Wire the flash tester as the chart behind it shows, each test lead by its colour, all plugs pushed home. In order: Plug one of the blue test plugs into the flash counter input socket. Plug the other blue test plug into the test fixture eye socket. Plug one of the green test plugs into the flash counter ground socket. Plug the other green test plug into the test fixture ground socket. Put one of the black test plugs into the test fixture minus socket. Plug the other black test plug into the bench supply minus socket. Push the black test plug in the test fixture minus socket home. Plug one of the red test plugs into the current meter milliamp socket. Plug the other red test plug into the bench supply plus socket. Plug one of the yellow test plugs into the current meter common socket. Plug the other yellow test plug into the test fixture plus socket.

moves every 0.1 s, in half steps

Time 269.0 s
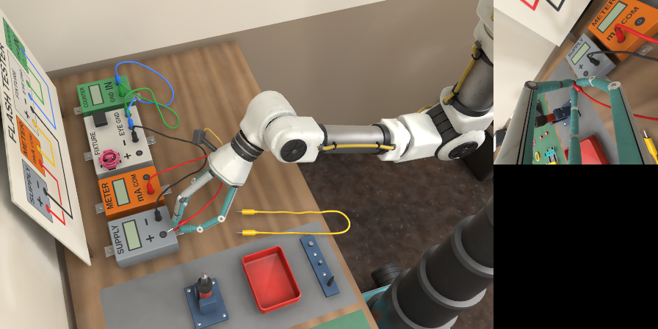C557 R475723359439569461558573537009t500488698i509502698m488503698e609683394

R496576489495522506500e525498406
R498560496
R499540502
R502520504
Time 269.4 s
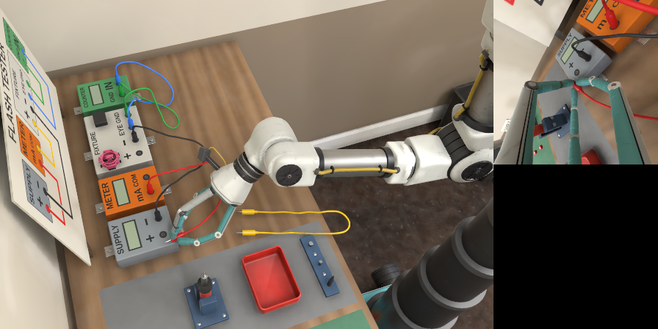C557 R474733358435567464558574533009t500488698i509502698m488502698e613683382

hold
Ri491500497m509500497
Rt500501500
hold
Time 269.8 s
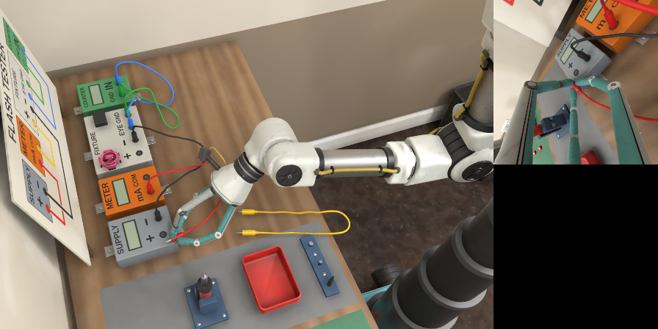C557 R474733358435567464558575533010t500487698i508501698m488501697e613683382

Rm510501498
Ri494501498m507501498
R506506502t500501500i498500499m502500499
R510508503t500499500i501500500m499500500
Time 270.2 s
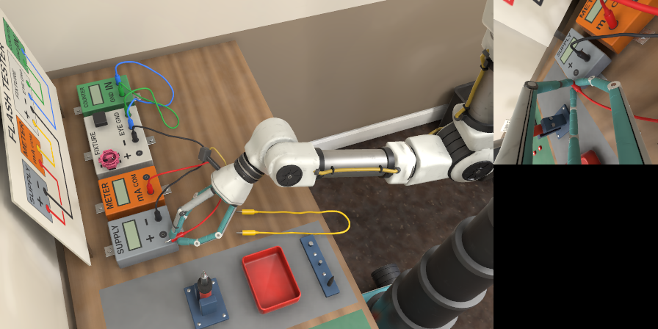C557 R474733358435567464558575533011t500487699i509500697m487500697e613683382

R513512502t500499500i501501500m499501500
R516512502t500499499i501503500m499502500
R514510498t500500499i502504500m499502500
Rt500499500i502508502m501506502
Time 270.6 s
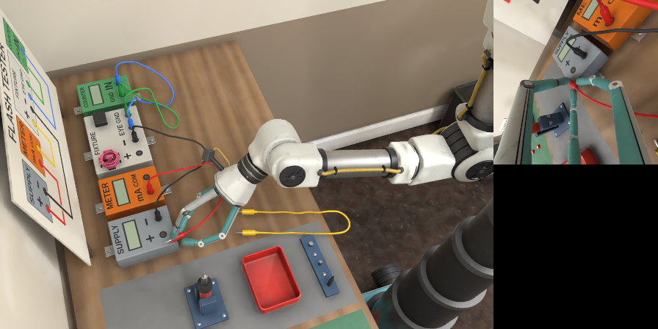C557 R476734359434567464558575532018t500479699i511502697m486503697e615683382

Rt500499500i502506502m503505502
Ri502504502
Rt500500501m504499500
R505502496t500500501m504498500
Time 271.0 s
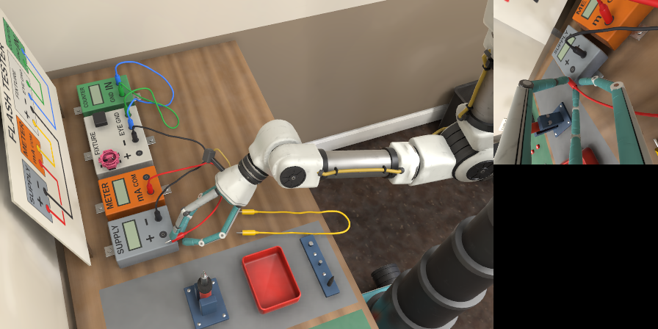C557 R476735359435567464558575533021t500477700i513507700m490506699e615683382

Rt500501500m503498500
Rt500505498i495497498m503498499
Rt500509497i491495497m506496497
hold
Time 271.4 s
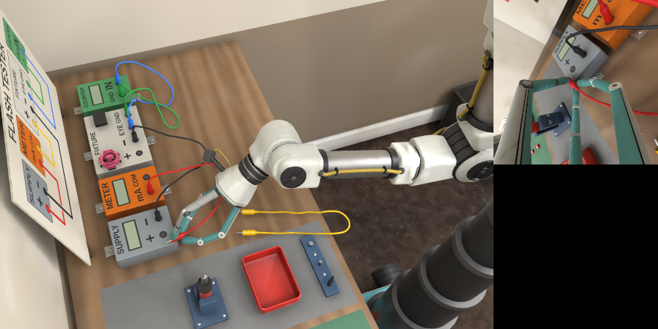C557 R476735358435567464558575533013t500478699i507504698m493504698e615683382

Rt500508498
R504500498t500509498i495497498m506496497
R504494498t500510498i494496498m507495497
R504486498t500511497i493495497m508494496
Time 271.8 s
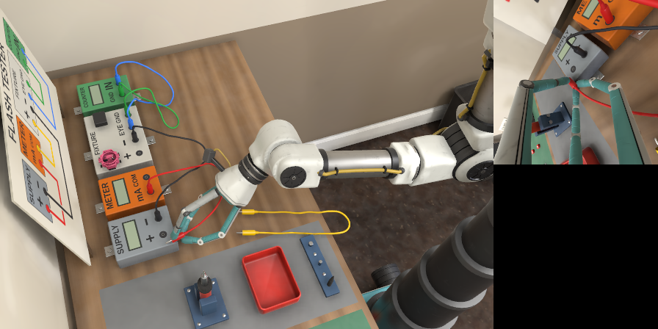C557 R477734358435567464558574533010t500480699i506504698m494504698e615683381

R504480498t500512497i491494496m510493496
R501476498t500512497i490494496m511492496
R500470497512494497500t500511497i488493495m512491495
R496464495529486494500t500512497i486492494m514490494
